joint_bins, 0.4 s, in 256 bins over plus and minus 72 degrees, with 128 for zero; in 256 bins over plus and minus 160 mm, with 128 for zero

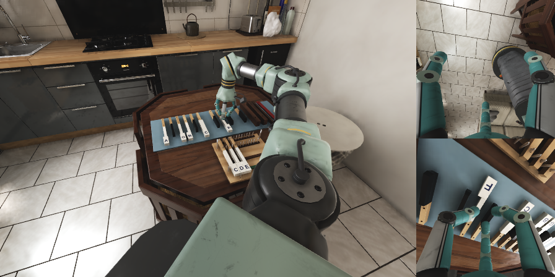R joints 92 83 -95 65 -118 105 78, 382 -676 827, 2 5 -100, 62 78 5, 26, tips 0 -22 147, 18 10 146, -19 11 146. L joints 122 24 -100 78 -106 124 -80, 524 136 1081, 0 0 -100, 0 -100 0, 142, tips 0 82 147, 71 -41 147, -71 -41 147. Torso joints 256. Base. Head -56 43. Camera 72 -71 1296, 41 -61 -68, -83 -56 0

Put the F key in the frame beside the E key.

123 123 128 119 130 123 127 48 128 128 128 128 128 128 128 128 128 128 128 128 128 128 128 128 255 128 128 128 128 128 128 128 128 128 128 128 128 128 128 128
